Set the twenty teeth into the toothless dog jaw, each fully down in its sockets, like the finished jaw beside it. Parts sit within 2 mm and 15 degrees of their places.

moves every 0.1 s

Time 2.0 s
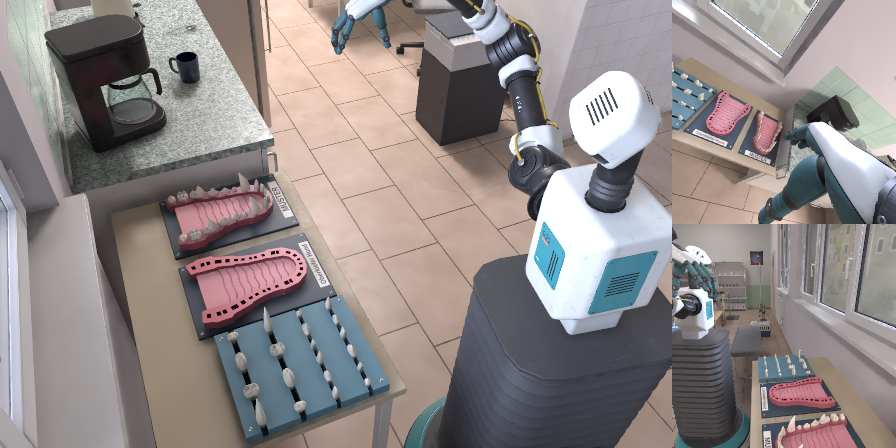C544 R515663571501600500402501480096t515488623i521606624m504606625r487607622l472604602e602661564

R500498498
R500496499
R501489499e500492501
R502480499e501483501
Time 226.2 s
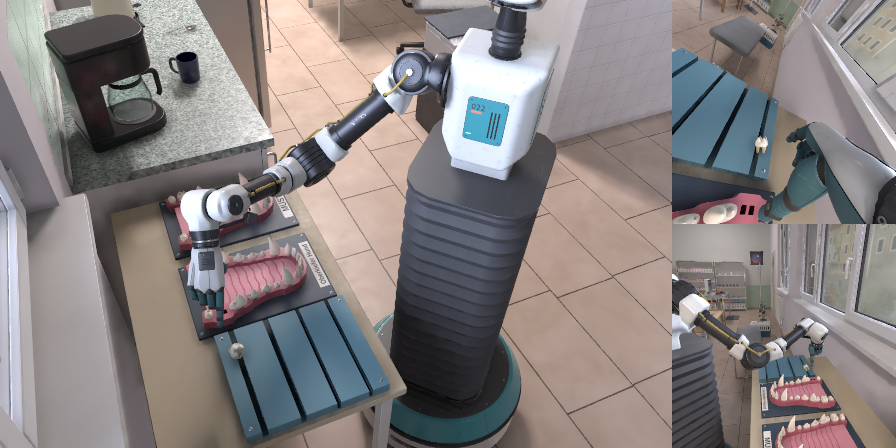C544 R434760460500600497511497401069t516490623i515605624m506543574r490540565l478539559e485723540

Rr500500501
hold
hold
R503494498500503501500t500513502i500485502
R505490494500507502500t500517501i500481502
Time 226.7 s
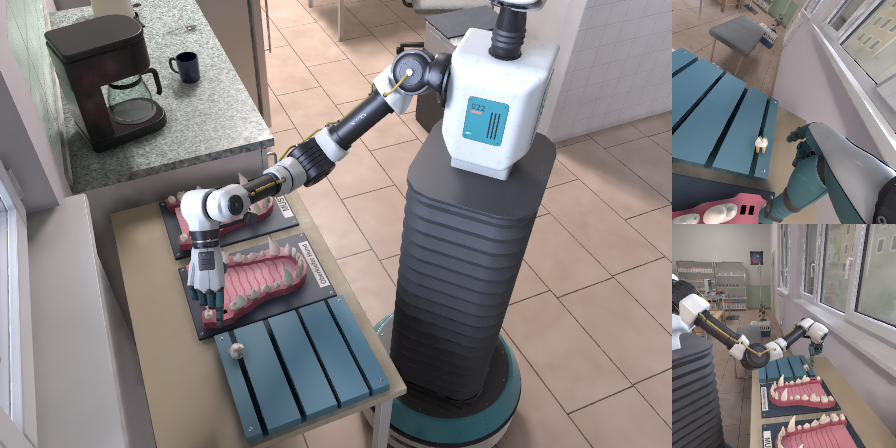C544 R434759459500600497510497401066t515491624i515601624m506543574r490540566l479539559e485723540

R509489488500512503500i500484501
R512491483500516504500t500510500i500488500
R514495480500518504500t500514500i500488500
R514497480501519504500t500507500i500497500m500500499r500500499
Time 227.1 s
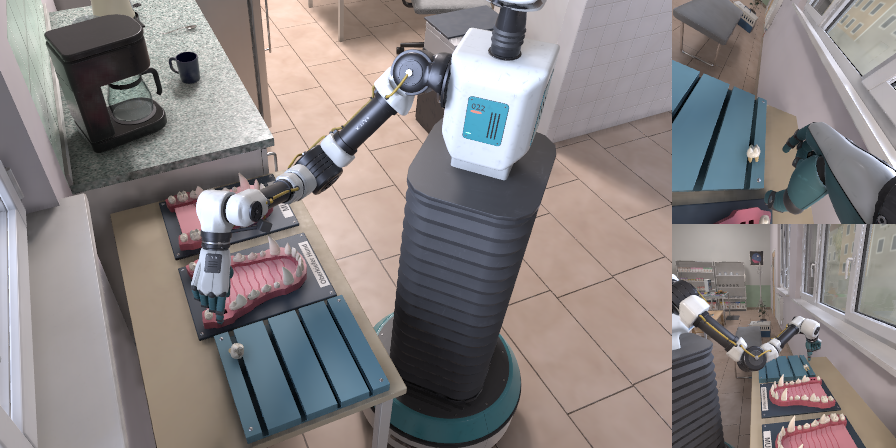C544 R437756454495600498491497400037t515510625i515580625m506543574r490540566l479539559e490728537

R513501480501519504500t500509500i500495500m500500497r500500497l500500498
R512503481501518504500t500502500m500501500r500501500l500500501
R511509483502518504500t500503500m500500501r500500501l500500501
R510514486502519504500i500498500l500500501
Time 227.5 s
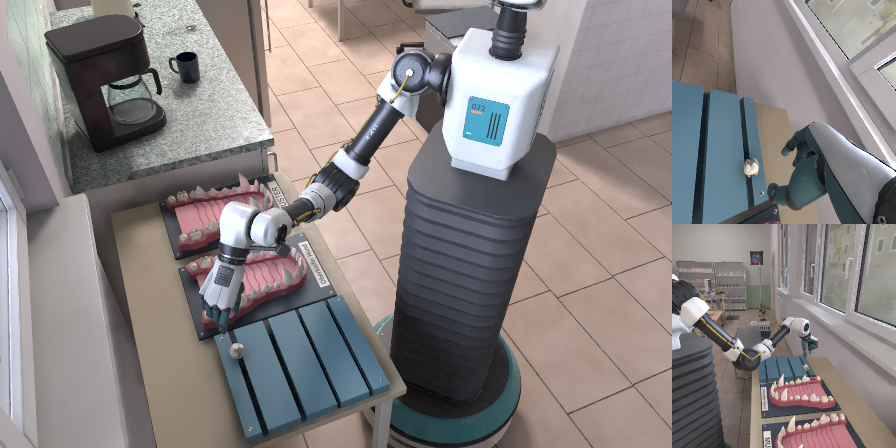C544 R441758446490600501467498406028t515516624i515576625m506544574r490540566l479539560e501734527

R508519489502520504500t500506499i500493499m500500499r500500499l500500498
R506521492502520504500t500501500i499500500m500500501r500500501l501500500
R504521495503519504500i500502500m500500501r500500501l500500501
R502520497503516503500m500500501r500500501l500500501
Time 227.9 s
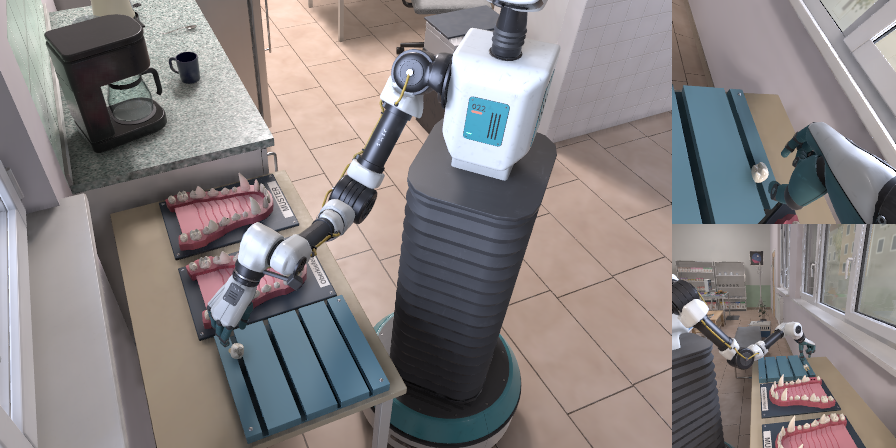C544 R443767443487599508444499417025t515519624i515574625m506543574r490540566l479539559e511737519

R501517499502510502500
R501512501
R502507501500501501500
R501502501
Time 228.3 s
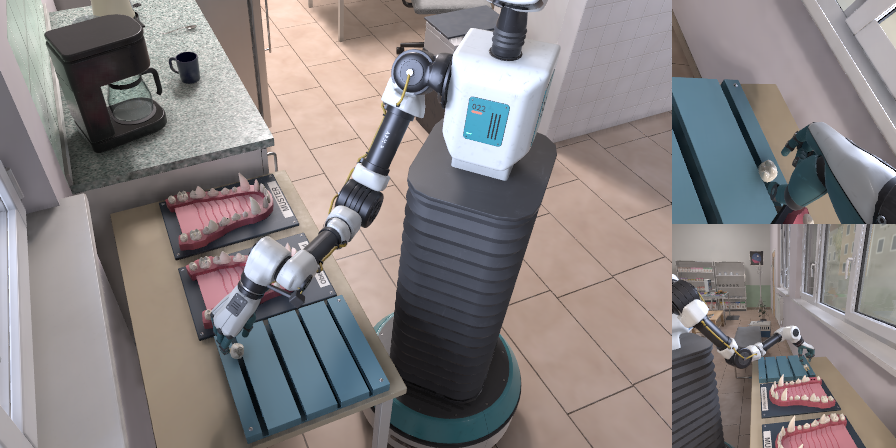C544 R443773443486598511436499423026t515518624i515575625m506543575r490540566l479539560e514737518

hold
hold
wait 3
R501500501500501500500
R501502501500502500500
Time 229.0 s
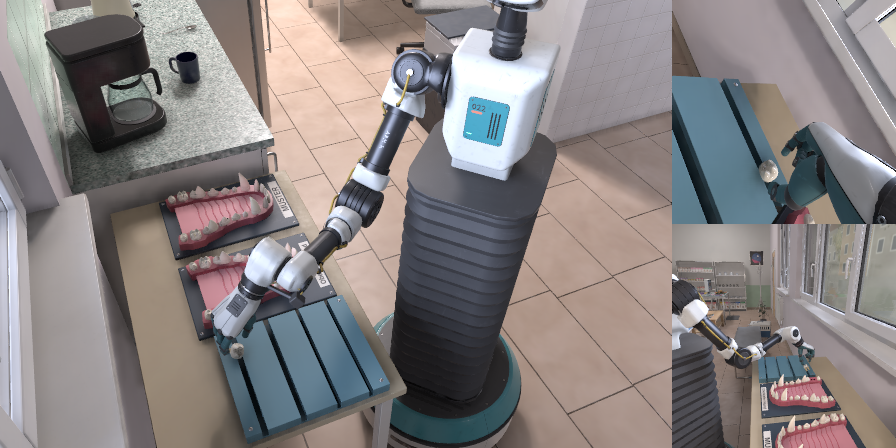C544 R443773443486598511436499423026t515518624i515575625m506543575r490540566l479539560e514737518

R502504500500502500500
R502504500500502500500
R501504500
R501505501
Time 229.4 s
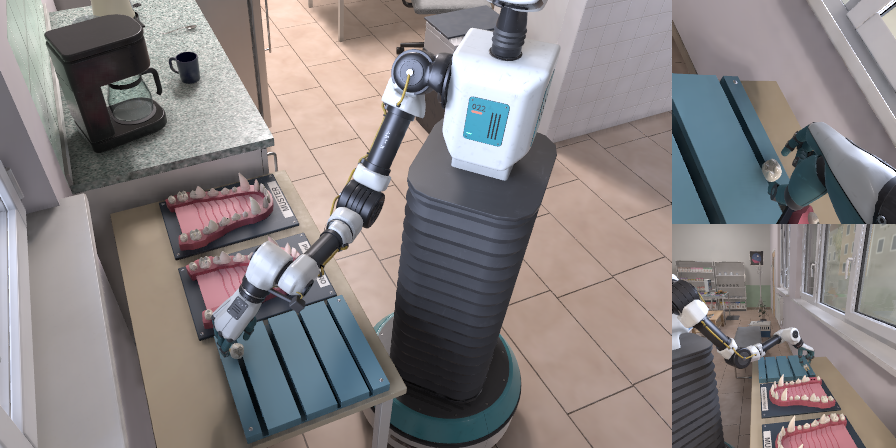C544 R443775443486598511434499425026t515518624i515575625m506543575r490540566l479539560e514738517

R501505501
R501505501
R501504500
R501504500
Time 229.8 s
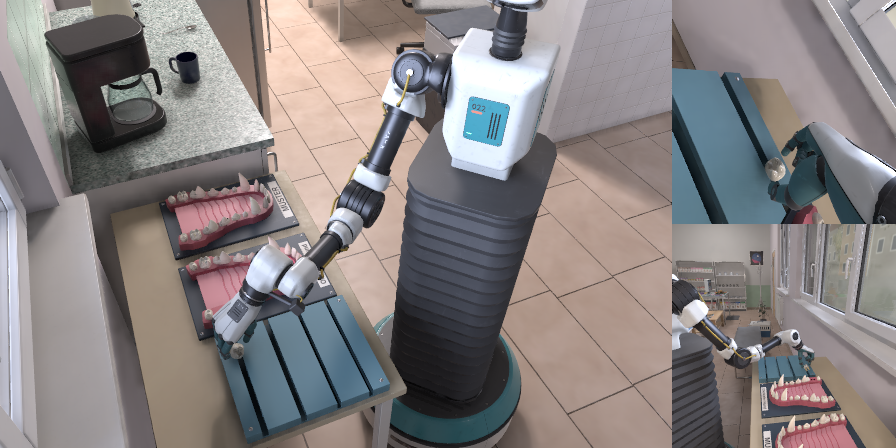C544 R443778443486598511434499425026t515518624i515575625m506543575r490540566l479539560e515738517

R502505500
R501504500
R501504500
hold
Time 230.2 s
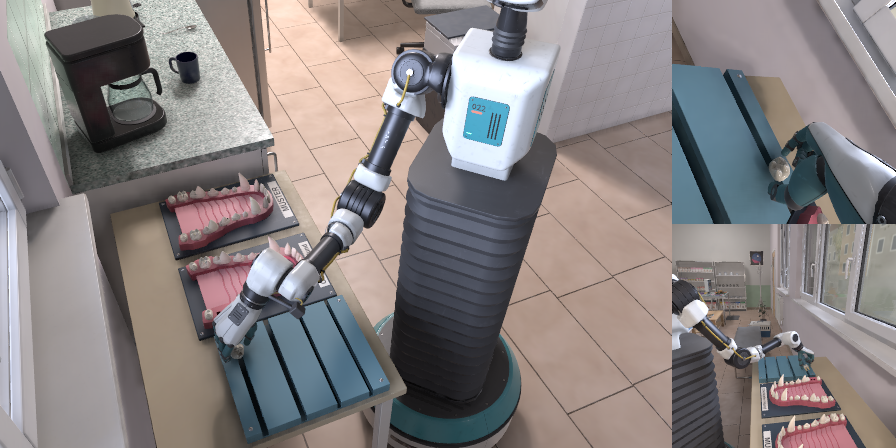C544 R443780442486598511434499425026t515518624i515575625m506543575r490540566l479539560e515738517

hold
hold
Rt500506500i500496500
hold
Rt500505500i500495500
